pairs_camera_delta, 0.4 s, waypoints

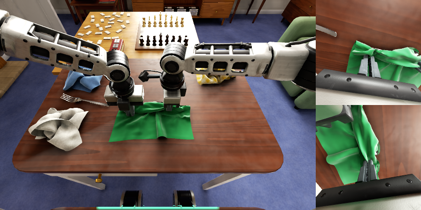R 41 7 525, 0 58 81, 0 -81 58, 2. L -100 27 524, 1 58 81, 100 -1 0, 6. Base. Head 0 54. Camera 1260, 0 -58 -81

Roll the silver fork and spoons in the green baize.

R: position x=+0 y=+0 z=+0 grip=+3 | L: position x=+0 y=+0 z=+0 rotation rx=+0.0 ry=-0.1 rz=+0.0 grip=-1 | base forward=+0 left=+0 turn_left=+0.0 | head pan=+0.1 tilt=+0.1
